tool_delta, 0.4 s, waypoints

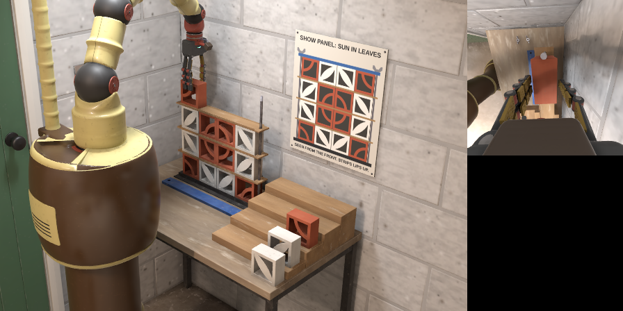R -144 824 2497, 0 100 0, 69 0 72, 63. Base. Camera 1255, 0 41 91, 100 -1 0

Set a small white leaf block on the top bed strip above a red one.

R495499464499500502503 B500500500
